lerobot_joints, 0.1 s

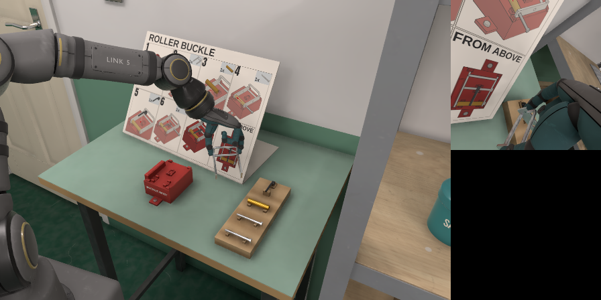R joints -41 38 -70 100 9 41 40, 495 -183 108, -9 -3 -100, 43 -90 -1, 33, tips 13 8 104, 13 71 105, 5 37 54. Torso joints 502. Base. Camera -126 -399 573, 77 27 -58, 33 -94 0
{"j1.pos": -40.9, "j2.pos": 38.3, "j3.pos": -69.8, "j4.pos": 100.3, "j5.pos": 9.3, "j6.pos": 41.1, "j7.pos": 40.1, "grip.pos": 41, "thumb_x.pos": 13.1, "thumb_y.pos": 8.1, "thumb_z.pos": 104.4, "index_x.pos": 13.0, "index_y.pos": 71.2, "index_z.pos": 105.3, "middle_x.pos": 5.4, "middle_y.pos": 37.0, "middle_z.pos": 53.5, "t1.pos": 502.0, "forward.pos": 0.0, "left.pos": 0.0, "turn_left.pos": 0.0}

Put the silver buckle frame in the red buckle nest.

{"j1.pos": -50.5, "j2.pos": 49.1, "j3.pos": -75.2, "j4.pos": 94.8, "j5.pos": 12.1, "j6.pos": 60.1, "j7.pos": 63.6, "grip.pos": 23, "thumb_x.pos": 15.0, "thumb_y.pos": 36.4, "thumb_z.pos": 98.4, "index_x.pos": 15.7, "index_y.pos": 42.8, "index_z.pos": 99.4, "middle_x.pos": 5.4, "middle_y.pos": 37.0, "middle_z.pos": 54.2, "t1.pos": 501.5, "forward.pos": -0.1, "left.pos": 0.0, "turn_left.pos": 0.0}
